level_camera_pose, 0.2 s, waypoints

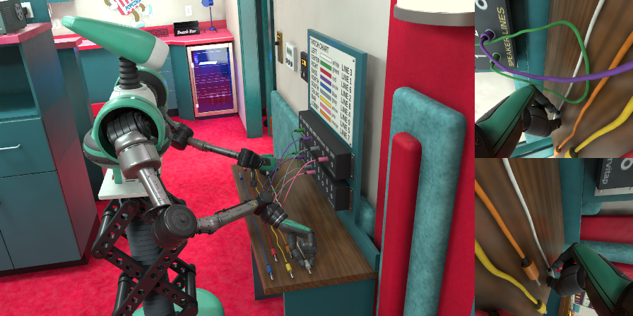R 144 825 1022, 9 70 -71, 99 0 13, 0, tips 15 37 123, 15 60 126, 6 44 72, -10 40 64, -21 40 58. L 67 825 1630, -8 70 71, -99 1 -13, 0, tips 14 -37 125, 15 -60 127, 6 -44 71, -10 -40 63, -21 -40 57. Base. Camera 1638, -3 41 91, 100 8 0
R536706506509570429599500513000t500500500i500500500m500500500r500500500l500500500 L517706657492570571401501487000t500500500i500500500m500500500r500500500l500500500 B500500500

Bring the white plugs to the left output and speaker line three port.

R536706505509570429599501513000t501513495i503484494m500500497r500500497l500500498 L516706657491570571401500487000t502484494i504523492m500500498r500500498l500500498
